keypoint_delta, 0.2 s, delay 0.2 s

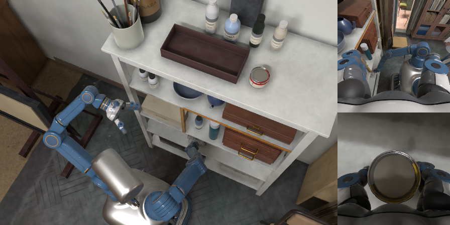R 35 2365 815, 23 70 68, 95 0 -32, 71, tips 0 -47 116, 15 45 117, -16 48 117. L -298 1519 629, 82 40 -40, -38 -14 -91, 115, tips 0 72 116, 15 -71 117, -15 -71 117. Camera 2871, -7 92 39, 100 7 0

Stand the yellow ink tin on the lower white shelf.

R503500506514500496485500506t500522495i500483497m502479496 L500500500
